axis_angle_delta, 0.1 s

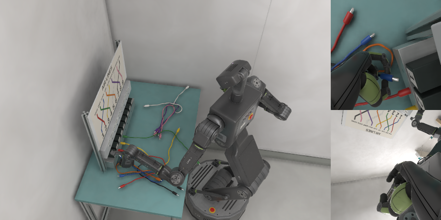R 199 -233 318, 16 11 98, 32 94 -15, 17, tips 17 24 107, 17 69 108, 6 44 74, -10 40 66, -21 39 59. L 454 505 39, 68 -41 -61, 34 -56 76, 0, tips 14 -36 105, 27 -55 108, 7 -46 62, -10 -44 56, -22 -42 50. Base. Camera -436 1106 1746, 42 -48 -77, -76 -64 -2

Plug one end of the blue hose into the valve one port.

right gripper: 1.8; thumb: 0.0 0.0 0.0; index: 0.0 0.1 0.0; middle: 0.0 0.0 0.0; ring: 0.0 0.0 0.0; little: 0.0 0.0 0.0
left position: -0.2 -0.2 0.0; rotation: 0.53 -0.62 0.58 0.9; thumb: 0.5 -1.1 -0.6; index: -0.7 1.0 -0.8; middle: 0.0 0.0 0.0; ring: 0.0 0.0 0.0; little: 0.0 0.0 0.0
base: 0.0 0.0 0.0
